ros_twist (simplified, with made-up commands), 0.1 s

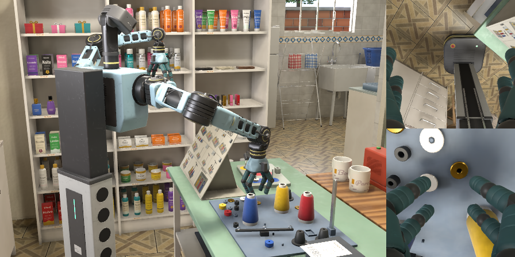R 266 -554 71, 1 -1 -100, 90 -44 1, 40, tips 19 -28 131, 19 28 131, -19 28 131, -19 -28 131. L 471 146 417, 0 0 -100, 0 -100 0, 112, tips 19 66 131, 19 -66 131, -19 -66 131, -19 66 131. Base. Camera -1008 -1306 672, 75 62 -24, 64 -77 -1

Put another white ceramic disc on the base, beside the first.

right_twist: {linear: {x: -0.085, y: -0.007, z: -0.048}, angular: {x: -0.03, y: -0.03, z: -0.33}}
right_gripper: {position: 0.040}
right_thumb: {thumb_x: 0.000, thumb_y: 0.000, thumb_z: 0.000}
right_index: {index_x: 0.000, index_y: 0.000, index_z: 0.000}
right_middle: {middle_x: 0.000, middle_y: 0.000, middle_z: 0.000}
right_ring: {ring_x: 0.000, ring_y: 0.000, ring_z: 0.000}
left_twist: {linear: {x: 0.000, y: 0.000, z: 0.000}, angular: {x: 0.00, y: 0.00, z: 0.00}}
left_gripper: {position: 0.112}
left_thumb: {thumb_x: 0.000, thumb_y: 0.000, thumb_z: 0.000}
left_index: {index_x: 0.000, index_y: 0.000, index_z: 0.000}
left_middle: {middle_x: 0.000, middle_y: 0.000, middle_z: 0.000}
left_ring: {ring_x: 0.000, ring_y: 0.000, ring_z: 0.000}
cmd_vel: {linear: {x: 0.000, y: 0.000}, angular: {z: 0.00}}
